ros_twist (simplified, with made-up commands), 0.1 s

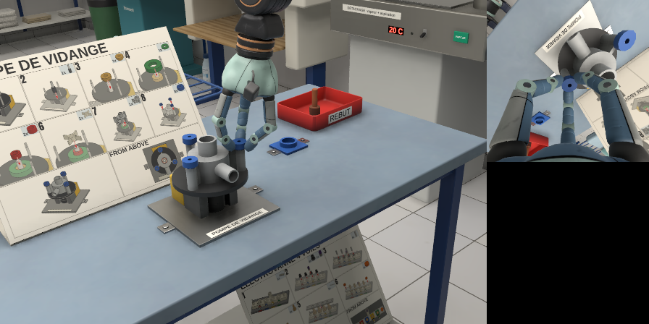R 453 227 124, 9 18 -98, 92 35 15, 18, tips 0 -16 145, 18 8 147, -13 8 144. Base. Camera -247 751 514, 72 -54 -44, -62 -78 -5

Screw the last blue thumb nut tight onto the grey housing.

twist: {linear: {x: 0.005, y: -0.003, z: -0.007}, angular: {x: -0.08, y: 0.42, z: -1.93}}
gripper: {position: 0.003}
thumb: {thumb_x: 0.000, thumb_y: 0.000, thumb_z: 0.000}
index: {index_x: 0.000, index_y: 0.000, index_z: 0.000}
middle: {middle_x: 0.000, middle_y: 0.000, middle_z: 0.000}
cmd_vel: {linear: {x: 0.000, y: 0.000}, angular: {z: 0.00}}
